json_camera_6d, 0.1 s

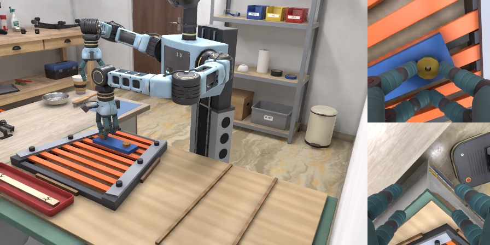R -406 -204 1486, -4 93 38, 96 -6 26, 60, tips 19 -38 131, 19 38 131, -19 37 131, -19 -38 131. L -282 40 1232, -3 93 38, -55 -33 77, 19, tips 19 17 130, 19 -19 130, -19 -3 126, -19 5 126. Base. Camera 587, 4 -92 -38
{"right": {"position": [-0.406, -0.204, 1.486], "rotation": [-0.262, -0.372, 0.890, 0.964, -0.062, 0.258], "gripper": 0.060, "thumb": [0.019, -0.038, 0.131], "index": [0.019, 0.038, 0.131], "middle": [-0.019, 0.037, 0.131], "ring": [-0.019, -0.038, 0.131]}, "left": {"position": [-0.282, 0.040, 1.232], "rotation": [-0.837, 0.182, -0.516, -0.546, -0.334, 0.768], "gripper": 0.019, "thumb": [0.019, 0.017, 0.130], "index": [0.019, -0.019, 0.130], "middle": [-0.019, -0.003, 0.126], "ring": [-0.019, 0.005, 0.126]}, "base": [0.000, 0.000, 0.000]}

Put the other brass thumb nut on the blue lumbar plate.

{"right": {"position": [-0.406, -0.204, 1.486], "rotation": [-0.262, -0.373, 0.890, 0.964, -0.062, 0.258], "gripper": 0.060, "thumb": [0.019, -0.038, 0.131], "index": [0.019, 0.038, 0.132], "middle": [-0.019, 0.038, 0.131], "ring": [-0.019, -0.038, 0.131]}, "left": {"position": [-0.280, 0.043, 1.219], "rotation": [-0.996, -0.066, 0.065, 0.085, -0.377, 0.922], "gripper": 0.004, "thumb": [0.019, -0.023, 0.102], "index": [0.019, 0.034, 0.078], "middle": [-0.019, 0.034, 0.085], "ring": [-0.019, -0.034, 0.085]}, "base": [0.000, 0.000, 0.000]}
